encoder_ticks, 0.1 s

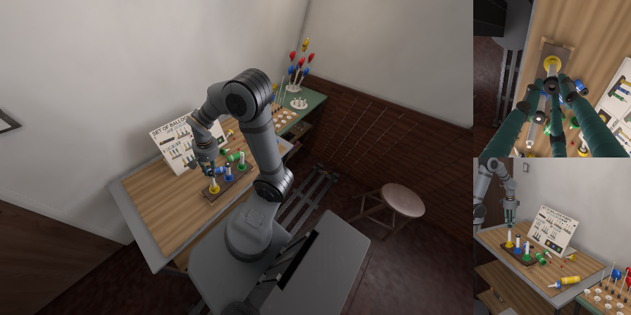R joints 76 -87 16 123 -12 47 28, 384 -94 213, 0 1 -100, 50 87 0, 33. Torso joints 809. Base. Camera -6 115 848, 45 -44 -78, -70 -71 0
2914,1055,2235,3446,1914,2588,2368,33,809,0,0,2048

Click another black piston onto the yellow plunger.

2921,1048,2263,3462,1930,2535,2382,0,809,0,0,2048
